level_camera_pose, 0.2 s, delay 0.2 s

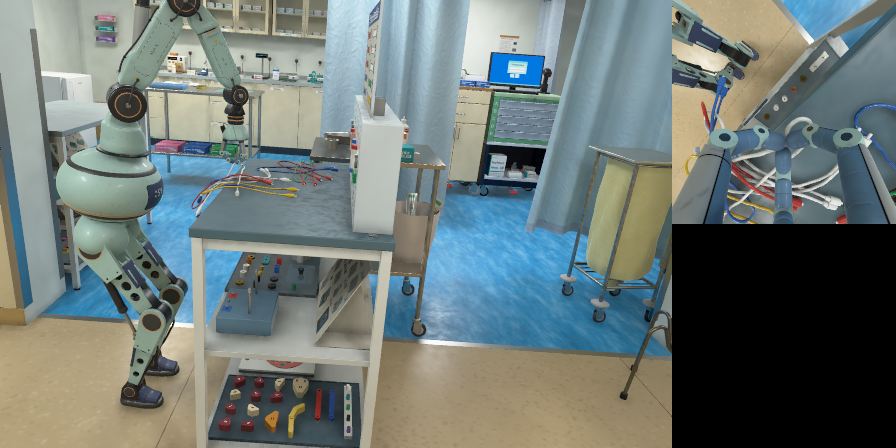R -346 438 1869, 1 100 0, 98 -1 21, 5, tips 0 -7 132, 9 6 132, -12 6 131. Base. Camera 1336, 2 33 94, 100 -7 0
R414609717501600500598499521005t500500500i500500500m500500500 B500500500

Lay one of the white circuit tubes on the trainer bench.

R414610740500600500600500510000t500505497i492495494m505497497
